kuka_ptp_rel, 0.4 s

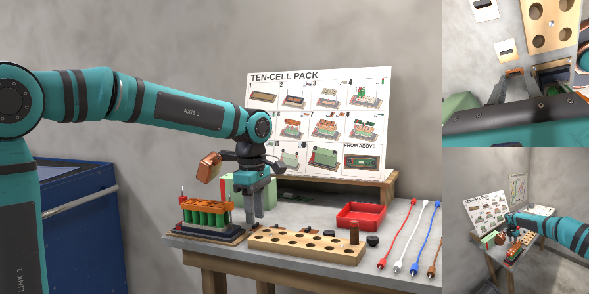R joints -17 -3 110 0 73 -110, 594 158 32, 0 0 -100, -80 -60 0, 36. Base. Camera 140 -806 412, 36 91 -19, 92 -38 -7

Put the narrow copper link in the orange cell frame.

PTP_REL {A1 -0.10, A2 0.12, A3 0.22, A4 0.00, A5 -0.34, A6 0.11}
